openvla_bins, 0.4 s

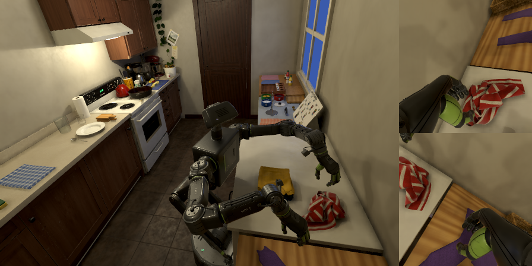R 369 402 845, 3 84 54, 92 20 -35, 35, tips 15 22 124, 21 72 125, 4 72 125, -12 72 121, -27 75 109. L 611 233 1042, 6 83 56, -61 -42 67, 36, tips 15 -21 124, 21 -72 125, 4 -72 125, -13 -73 122, -28 -75 109. Base. Camera 1795, -11 -86 -49

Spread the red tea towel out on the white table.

130 127 129 128 127 128 94 128 128 128 128 128 128 128 128 128 128 128 128 128 128 128 128 128 128 129 122 126 95 128 128 128 128 128 128 128 128 128 128 128 128 128 128 128 128 128 128
